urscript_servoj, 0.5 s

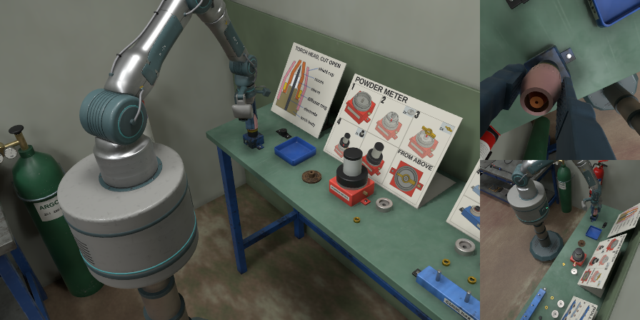R joints -16 55 95 0 29 -112, 587 159 97, 1 0 -100, -79 -62 0, 43. Torso joints 411. Camera -317 -992 1006, 48 65 -59, 76 -64 -11
servoj([-0.2790, 0.9671, 1.6637, -0.0078, 0.5026, -1.9529])
rq_move(132)
set_torso([0.411])

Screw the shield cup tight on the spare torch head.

servoj([-0.3166, 0.9765, 1.6387, 0.0045, 0.5210, -0.7293])
rq_move(160)
